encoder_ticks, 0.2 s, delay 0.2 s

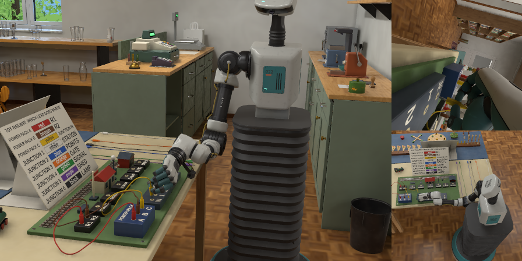R joints 15 8 93 -15 -38 -50, 601 -364 832, 52 -73 -45, 81 58 0, 0, tips 19 35 106, 19 56 108, 6 45 63, -10 44 55, -22 42 50. Torso joints 294. Base. Camera 1941 48 1416, -95 -18 -26, -20 98 2
2223,2139,3107,1879,1617,1483,0,19,35,106,19,56,108,6,45,63,-10,44,55,-22,42,50,294,0,0,2048

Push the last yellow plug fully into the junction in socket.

2223,2139,3097,1875,1627,1488,0,19,43,102,20,49,104,6,45,63,-10,43,56,-22,42,50,294,0,0,2048
